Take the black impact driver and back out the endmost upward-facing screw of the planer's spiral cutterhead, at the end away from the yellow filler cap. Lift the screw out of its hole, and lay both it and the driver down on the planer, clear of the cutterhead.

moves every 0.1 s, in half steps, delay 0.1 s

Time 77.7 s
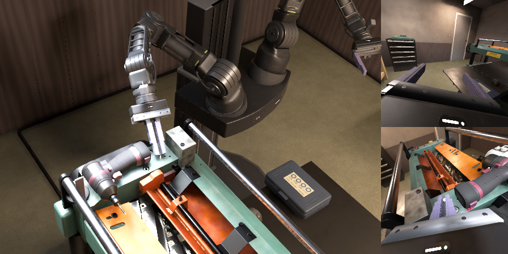C545 R498781500529559424406500465009e483759634 L702791632517514402402515485110e633722714

hold
R500500500
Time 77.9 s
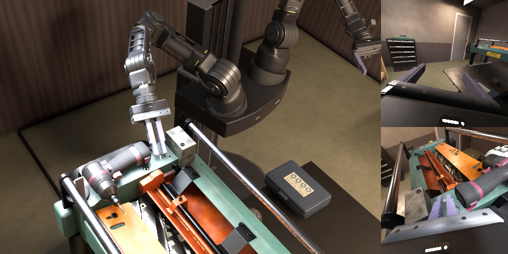C545 R498781500529559424406500465017e483759634 L702791632517514402402515485110e633722714

hold
hold
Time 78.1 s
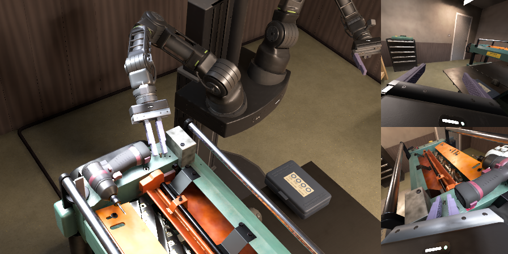C545 R498781500529559424406500465018e483759634 L702791632517514402402515485110e633722714

hold
R498476509
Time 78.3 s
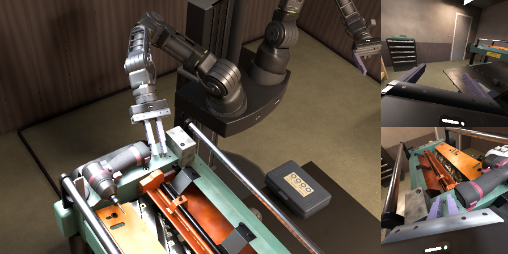C545 R498781500529559424406500465018e483759634 L702791632517514402402515485110e633722714

R494450520
R490434531
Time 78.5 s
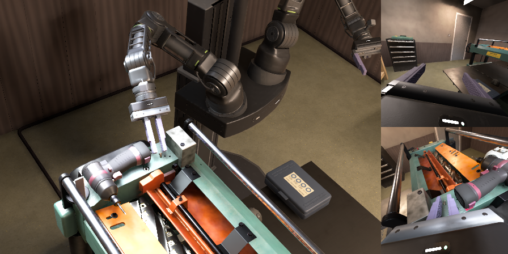C545 R497777501529559424406500465018e483758634 L702791632517514402402515485110e633722714

R487428536500500500540
R484420540500500500540
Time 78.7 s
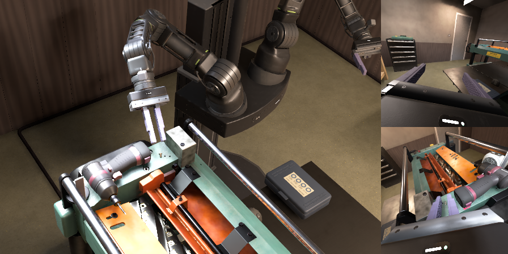C545 R496769505529558424406500465018e484758636 L702791632517514402402515485110e633722714

R485416542500500500540
R488426538500498500540e515478503
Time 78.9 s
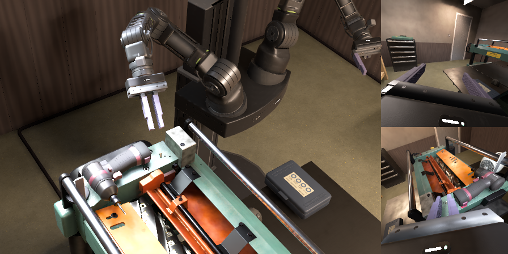C545 R494760510529558424406500465018e486756637 L702791632517514402402515485110e633722714

R490442529502498500540e513482501
R495466515
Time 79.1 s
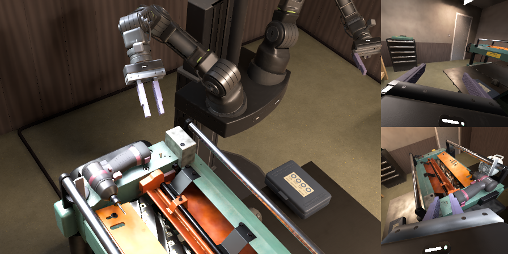C545 R492753514529559424407500464034e487754638 L702792632517514402402515485110e633722714

R499490504500500500500
hold
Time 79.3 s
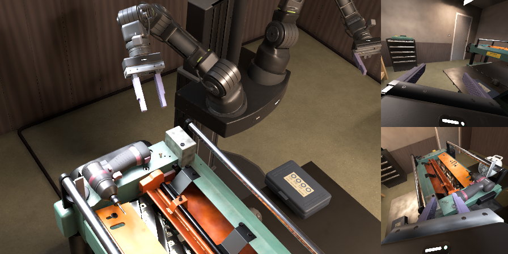C545 R492750515529559425407501464052e488753637 L702791632517514402402515485110e633722714

hold
hold
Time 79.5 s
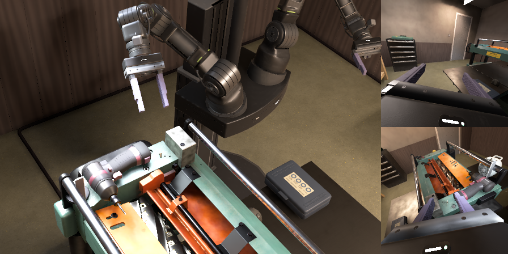C545 R492750515529559424407500464060e488753637 L702791632517514402402515485110e633722714

hold
hold
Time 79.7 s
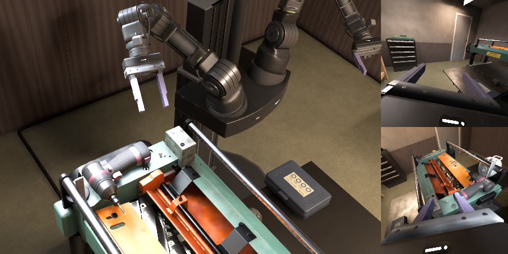C545 R492750515529559424407500464060e488753637 L702791632517514402402515485110e633722714

hold
R502500498
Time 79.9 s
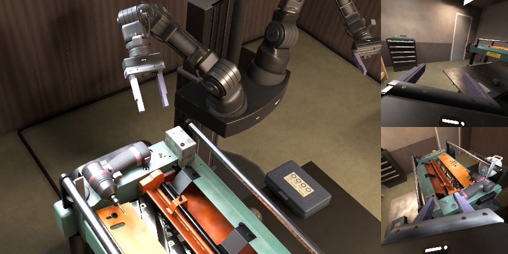C545 R492750515529559424407500464060e488753637 L702791632517514402402515485110e633722714

hold
hold
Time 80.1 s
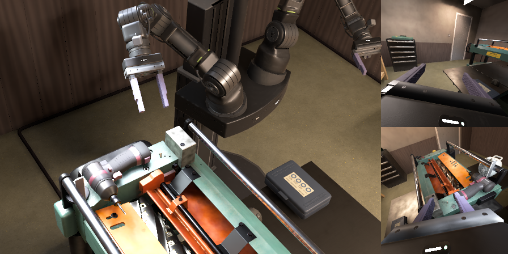C545 R492750515529559424407500464060e488753637 L702791632517514402402515485110e633722714

hold
hold
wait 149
done
